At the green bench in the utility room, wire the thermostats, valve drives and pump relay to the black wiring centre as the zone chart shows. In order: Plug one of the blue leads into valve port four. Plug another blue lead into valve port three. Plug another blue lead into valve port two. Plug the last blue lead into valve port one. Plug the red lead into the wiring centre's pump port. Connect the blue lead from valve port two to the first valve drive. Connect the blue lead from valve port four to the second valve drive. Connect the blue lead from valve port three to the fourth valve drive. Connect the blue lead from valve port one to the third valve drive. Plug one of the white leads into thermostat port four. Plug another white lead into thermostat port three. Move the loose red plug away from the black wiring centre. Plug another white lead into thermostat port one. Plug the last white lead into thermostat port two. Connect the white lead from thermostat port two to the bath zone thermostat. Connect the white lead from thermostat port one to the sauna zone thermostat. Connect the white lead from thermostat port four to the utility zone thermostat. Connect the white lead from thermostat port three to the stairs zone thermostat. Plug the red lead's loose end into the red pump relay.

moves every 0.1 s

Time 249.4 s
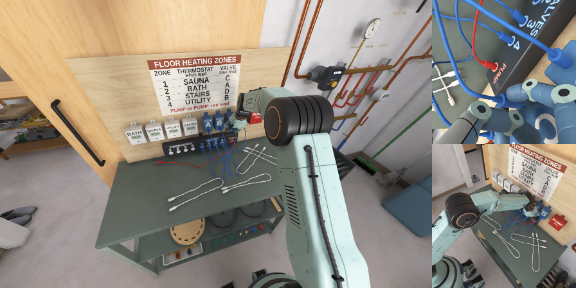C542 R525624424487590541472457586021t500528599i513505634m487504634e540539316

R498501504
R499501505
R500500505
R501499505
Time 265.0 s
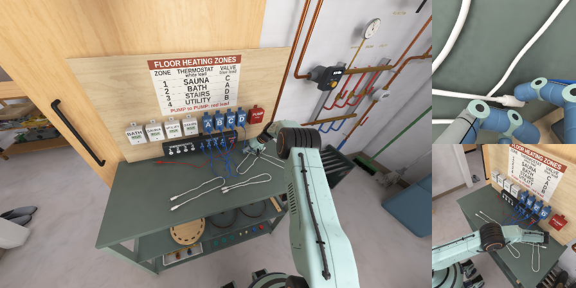C542 R552668424463590523423456547032t500528603i519511633m483512631e561571334

hold
R500500500
hold
R500499501
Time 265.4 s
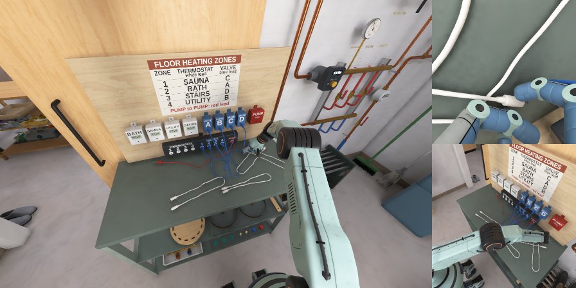C542 R552668424463590523423456547032t500528603i519511633m482512632e561571334

hold
hold
hold
hold
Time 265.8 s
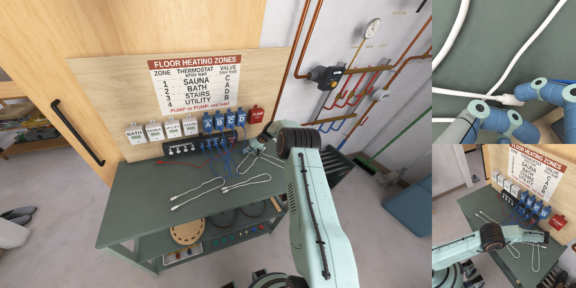C542 R552668424463590523423456547032t500528603i519511633m481511632e561571334

hold
hold
hold
hold
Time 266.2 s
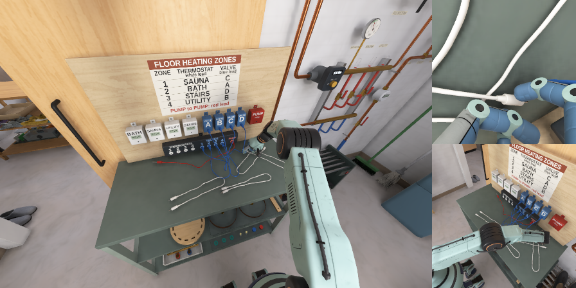C542 R552668424463590523423456547032t500528603i519511633m481511632e561571334

Ri493496502m507496502
Ri492496500m508496501
Ri491495499m508495500
Ri490495496m509495497
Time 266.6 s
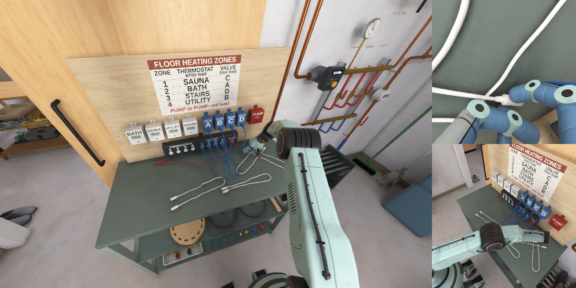C542 R552668424463590523423456547022t500528603i513507634m487507634e561571334

Ri490495495m510494495
hold
Rt500500498i490496494m511496494
Rt500500497i490498495m510498495
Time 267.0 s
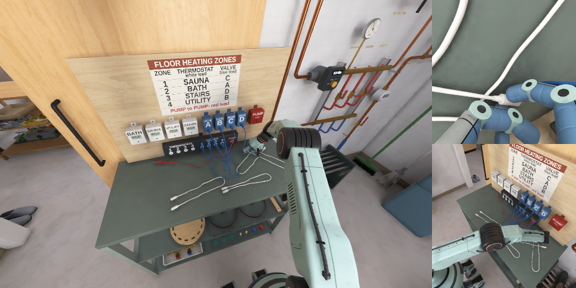C542 R552667424463590523423456547020t500528602i512504634m487504634e561571334

R500502500500499500500
hold
hold
hold
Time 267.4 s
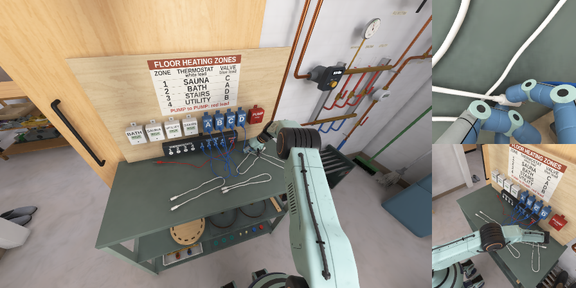C542 R552668424463590523423456546020t500528600i512504634m488504634e561572334

hold
hold
R500496500
R500490500
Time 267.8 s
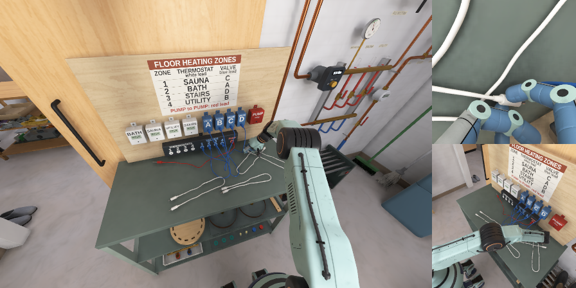C542 R552667424463590523423456546020t500528600i512504634m488504634e561571334

R500485500
R500485499
R500486500
R500487500
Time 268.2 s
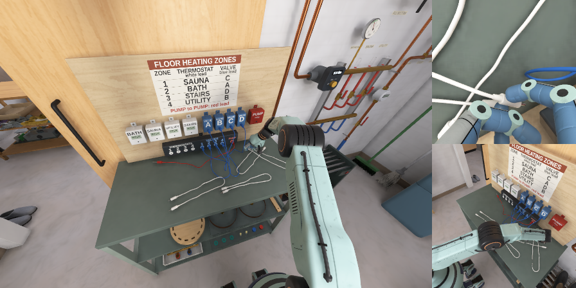C542 R552661424463590523423456547020t500528600i512504634m488503634e561567333

R500493500
R500497500
hold
hold
R506496493500501500500
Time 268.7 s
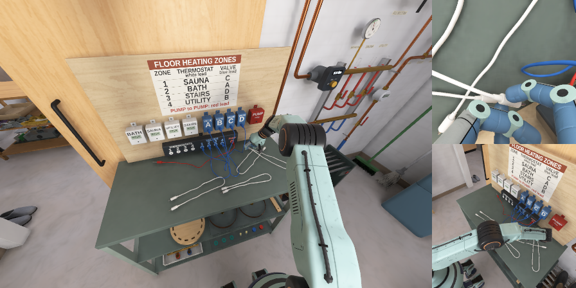C542 R552659424463590523423456547020t500528600i512504634m488503634e560566332

R513491486500503500500
R520486477500504500500
R525483472499504500500
R527481469499505500500
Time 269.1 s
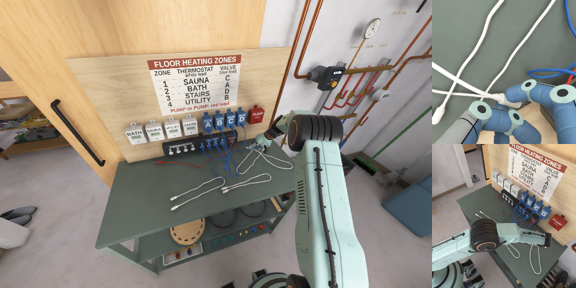C542 R559654417464590525425456550020t500528600i512504634m488503634e563555326

R526482468499505499500
R523482465499505499500
R518483463499505499500
R506486461499506500500
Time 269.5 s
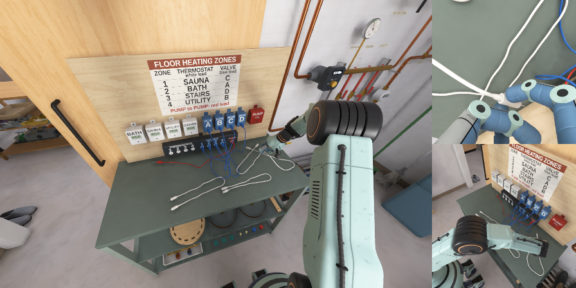C542 R570646400467590528430457556020t500528600i512504634m488503634e566540316

R494490459499506500500
R482494460499506499500
R474498463498505499500
R470500465498505500500
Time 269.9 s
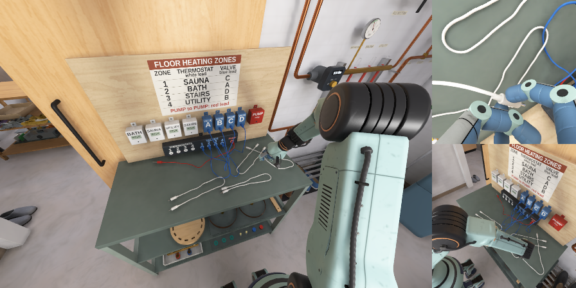C542 R565643385470590530434457562019t500528600i512504634m488503634e560528304

R469500466499505500500
R468500467499505499500
R465500469499505499500
R463500474499505500500
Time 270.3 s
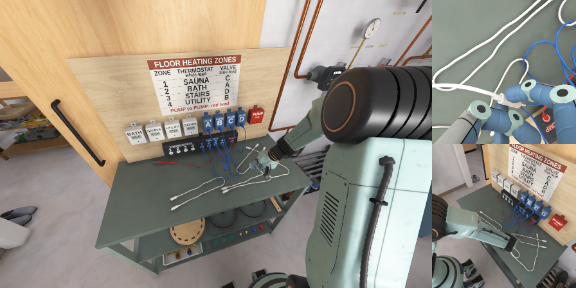C542 R549643369473591532440459568020t500528600i512504634m488503634e552520294

R461500478499504500500
R460500481499504500500
R458500484499505500500
R456500486499505500500
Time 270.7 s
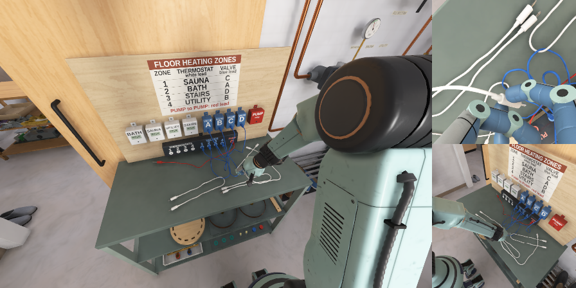C542 R532643361476591533445459573019t500528600i512504634m488503634e545517288

R455500488499505500500
R455499492500505500500
R455499496500505500500
R456500503499505500500
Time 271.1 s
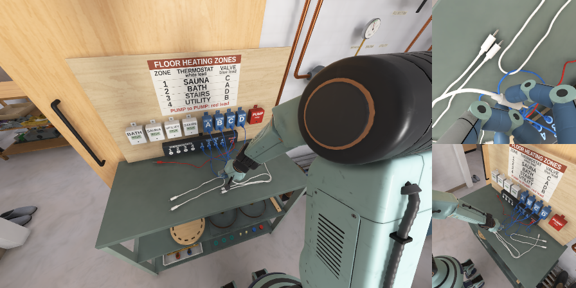C542 R514643357479592534450460577019t500528600i511504634m488503634e538516285

R457500510499505501500
R458499515499506501500
R458499519500506500500
R459500521500505500500
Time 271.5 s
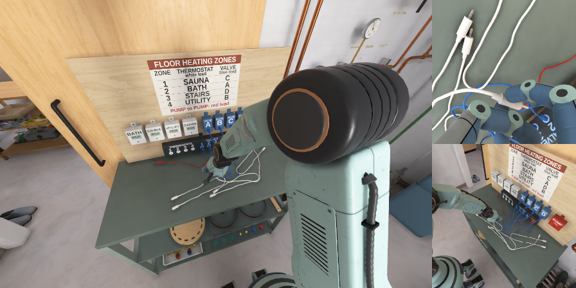C542 R493643363482592535457461581019t500528600i511504634m488503634e530520290

R461500523500505500500
R463500527500506500500
R467501531500506500500
R473501535500505500500
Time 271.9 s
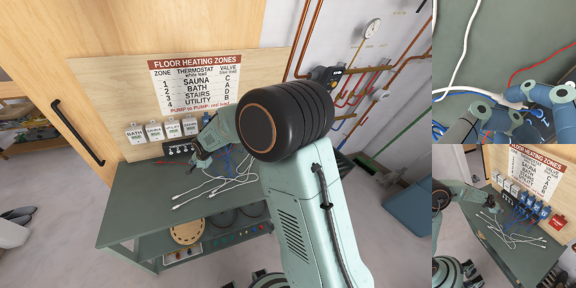C542 R478643375485592535463462585019t500528600i511504634m488503634e521527298

R477501539500505501500
R481502541500505501500
R484504542500505500500
R486506539500504500500
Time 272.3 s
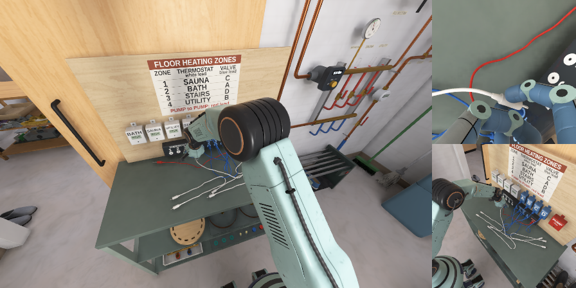C542 R469644392488593535470463588019t500528600i511504634m488503634e514539308

R487510535500504500500
R491517526501503500500
R495523517
R498524509501501501500
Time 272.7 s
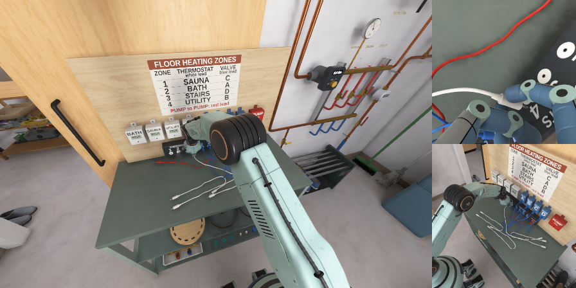C542 R465649403490593535473463589019t500528600i511504634m488503634e510551316

R499521504
R500513501
hold
hold
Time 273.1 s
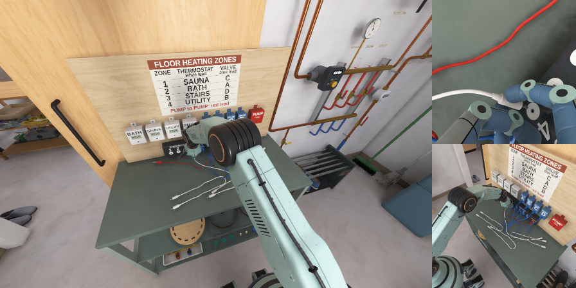C542 R465657405489593536474462589019t500528600i511504634m488503634e509555318

hold
R501500503500499499500
R502501507500498499500
R502501509500498500500
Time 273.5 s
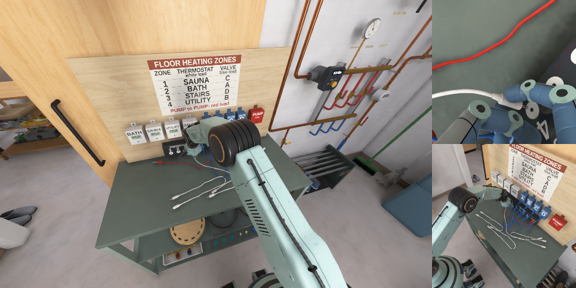C542 R465657407490593536473463589019t500528600i511504634m488503634e509556319

R501501509500498500500
R500499507
R499499505
R498496504
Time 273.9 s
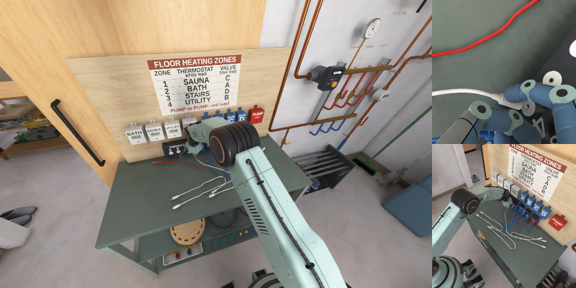C542 R466657410489593536471463588019t500528600i511504634m488503634e510558320

R499495503
R498496504
R497498504
R498500505
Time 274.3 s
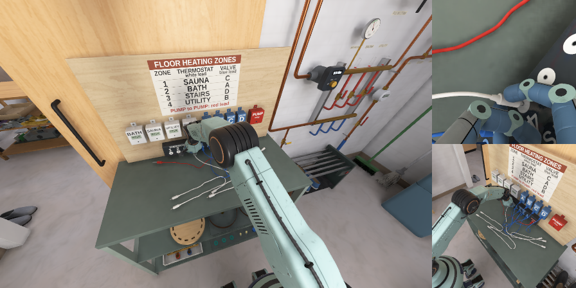C542 R465655411489593535471463588018t500528600i512502633m488501633e509559321

R499501506
R499500507
R499500506
R499499504
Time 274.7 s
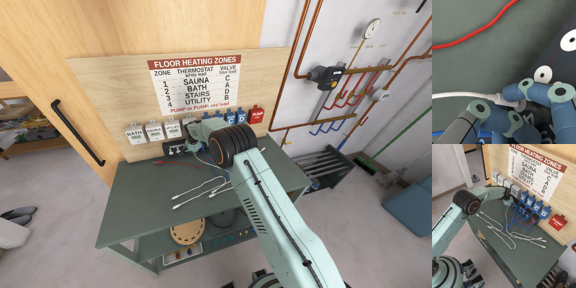C542 R465655413489593535471463588018t500528600i512500633m489500633e509561322

hold
hold
hold
hold
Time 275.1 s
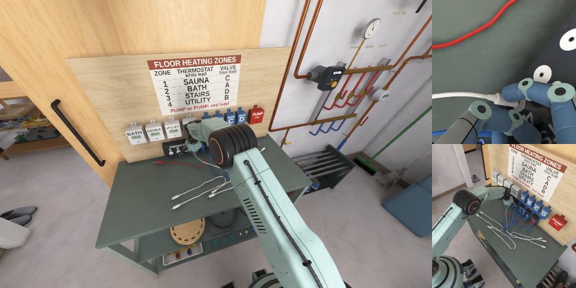C542 R465655413489593536471463588018t500528600i512500633m489499633e509561322

Ri507504500m492504500
Ri511511508m489511508
Rt500500501i510513508m490514508
Rt500499499i512511507m488512507
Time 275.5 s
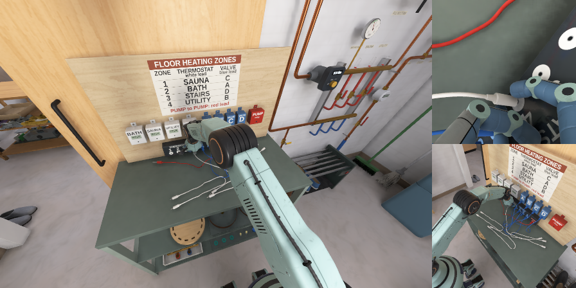C542 R464655413489593536471462588030t500528599i520508638m481506637e509561321

Rt500499498i509505504m487512506
Rt500500501i512506504m487512505
Rt500501503i512505503m487513504
Rt500501504m488514504
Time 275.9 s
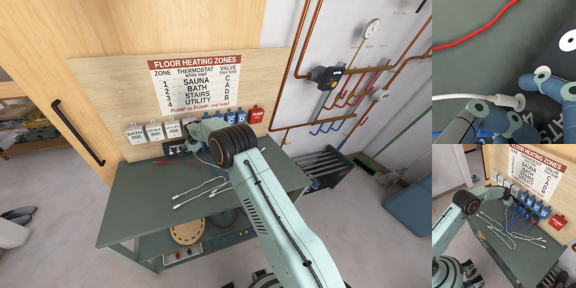C542 R464655413489593536472462588042t500528600i530512642m474509641e509561322

Ri503503500m490515503
Ri495501498m493516503
hold
hold
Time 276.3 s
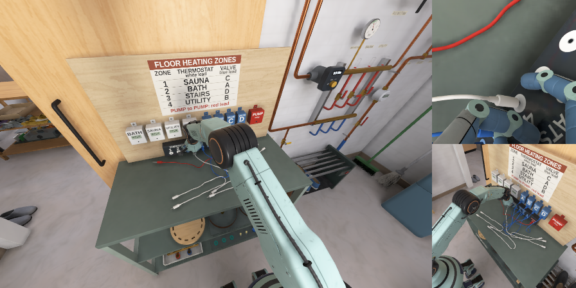C542 R464655413489593536472462588045t500528602i530512641m472510642e509561322

R501499501m505500497
R503497497500500500500
R504496494i498500499
R504497491499501500500i498500499m503500499
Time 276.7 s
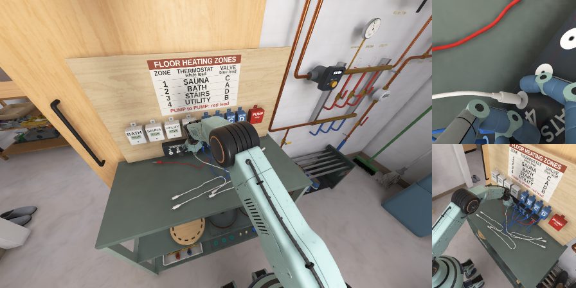C542 R465654411489593536473462588042t500528602i528513641m475511640e510558320

R504497490
R503497491500501500500m501500500
R502498495
hold
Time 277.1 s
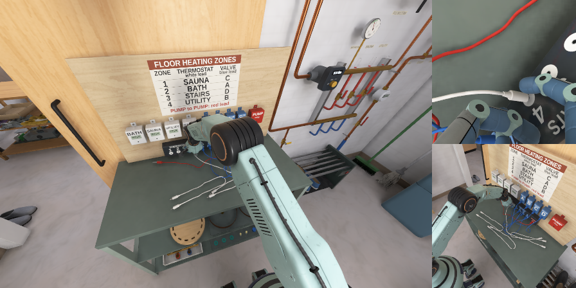C542 R467653408490593537474462589039t500528602i526514640m477511639e510554318

R500500500
hold
Ri493497502m508499502
Rm508498502
Ri493497502m508498502
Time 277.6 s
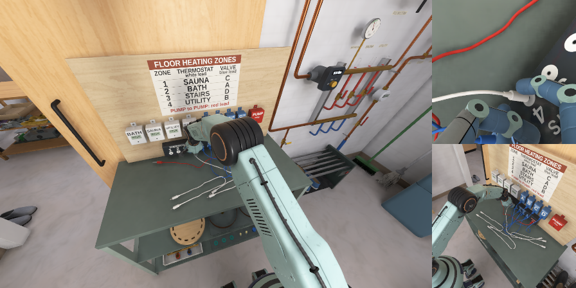C542 R467653408490593536474462589034t500528602i523512641m482510641e511554318

Ri493497502m507496501
Ri493497502m507496501
Ri493496501m507496501
Ri493496501m507496500
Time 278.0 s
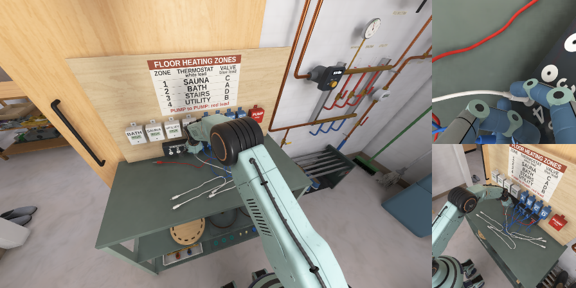C542 R467653408490593536474462589021t500528602i514508644m491506643e511554318

Ri493496501m507495500
Ri493496500m508495499
Ri492497500m508496499
Rt500500498i490498499m510496497
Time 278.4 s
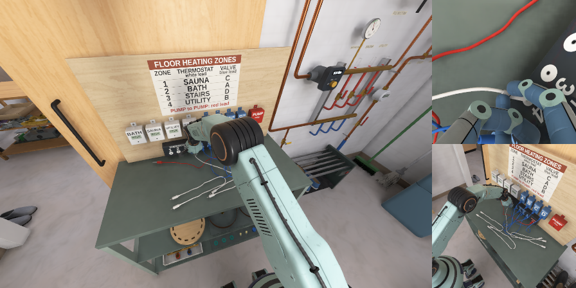C542 R467653408490593536474462589016t500528602i512505647m494502645e511554318

Rm512496494
Rt500500498m516495491
Rm517496490
hold
